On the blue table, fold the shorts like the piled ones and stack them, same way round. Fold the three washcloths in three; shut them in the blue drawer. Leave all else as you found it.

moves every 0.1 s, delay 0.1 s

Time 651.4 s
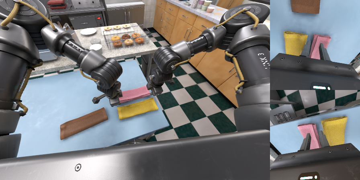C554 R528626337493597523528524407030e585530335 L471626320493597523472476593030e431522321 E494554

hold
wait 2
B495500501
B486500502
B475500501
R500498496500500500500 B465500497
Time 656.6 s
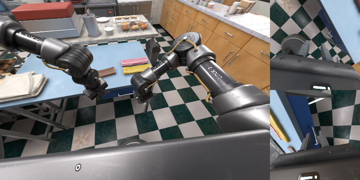C554 R506646344489583554518555419030e552553337 L450618324496598520567487573041e402517312 E494554

R484514506506500501500 L491497503499516504500
R484515506506500501500 L490497502499516503500
R483514506507500501500 L490498502500516503503
R483515506507500502500 L490498502499516503500e491496494
R482515507507500502500 L491497503499516504500e494496495
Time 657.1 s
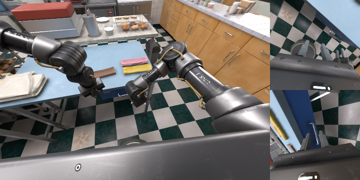C554 R498653347487577563516564425030e543561335 L445616326496598520585493552044e396516309 E494554

R483515507507500502500 L491497503499516504500e492498495
R483515507506499501500e490523493 L491497503500516503500e490499494
R483514507507499501500e496527493 L490497502500516503500
R484514506506500501500e498528493 L491497502500515503500
R490509503504500501500e499519495 L494498501499510502500
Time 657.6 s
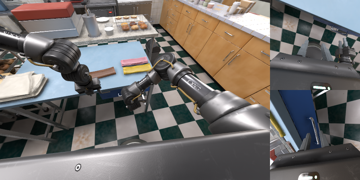C554 R490661351485569571515573433030e538573331 L440615327496598521596499527044e392515306 E494554

R497504501502500501500
R500500500
L501500500
hold
hold
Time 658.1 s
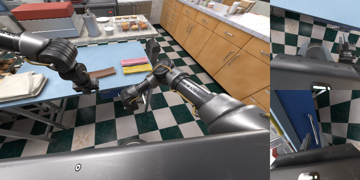C554 R488662351484567573514574435030e538575331 L439615327496598520598500521044e391515306 E494554

R498504505e504502501
R495508510500499500500e509504502
R495511513500498500500e508503501
R495510512500498500497e506502501
R496509511e505503501 L500500500
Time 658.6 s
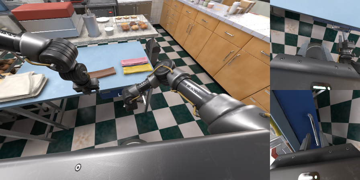C554 R486666355483567573515574435030e540576331 L439615327496598520598500521044e391515306 E494554

R497509510e505505500
R498509509e504505500
R498508508e504505500
R498507508e504506499
R498507508e503505499
